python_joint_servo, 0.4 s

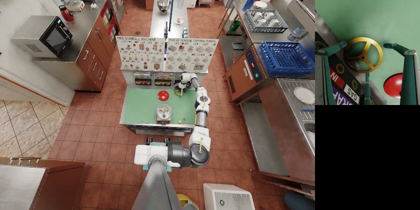R joints 74 22 -97 30 -87 71 67, 707 -235 903, 0 0 -100, -52 86 0, 134, tips 0 -79 199, 56 32 199, -67 39 200. Torso joints 525. Base. Camera 37 -4 2026, 40 3 -92, 6 -100 0
arm.servo_j([1.297, 0.379, -1.687, 0.520, -1.512, 1.238, 1.172])
arm.gripper.move(0.134)
arm.move_thumb(0.000, -0.079, 0.199)
arm.move_index(0.056, 0.032, 0.199)
arm.move_middle(-0.067, 0.039, 0.200)
torso.move(0.525)
base.move(0.000, 0.000, 0.000)

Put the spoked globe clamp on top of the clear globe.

arm.servo_j([1.296, 0.378, -1.687, 0.519, -1.512, 1.237, 1.172])
arm.gripper.move(0.128)
arm.move_index(0.048, 0.027, 0.200)
